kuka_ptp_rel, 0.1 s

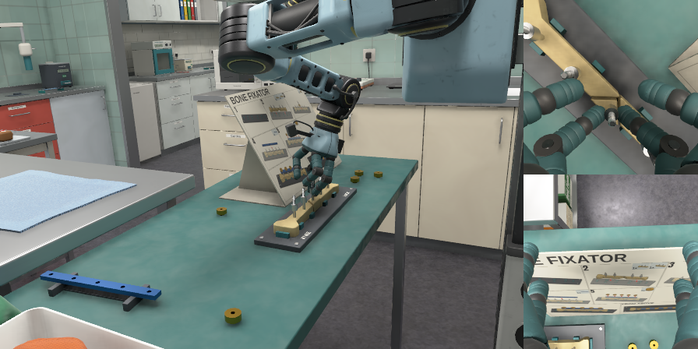R joints 105 65 -91 119 -107 79 -33, 530 -247 1189, 57 -1 -82, -2 -100 0, 112, tips 19 -66 131, 19 66 131, -19 66 131, -19 -66 131. L joints 82 -3 -113 101 -113 88 65, 341 -26 921, 26 25 -93, 71 -71 1, 36, tips 19 26 110, 19 -26 110, -19 -11 130, -19 13 130. Torso joints 800. Base. Camera -36 846 1239, 47 -84 -29, -88 -48 -5

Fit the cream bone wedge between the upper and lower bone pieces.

; hold
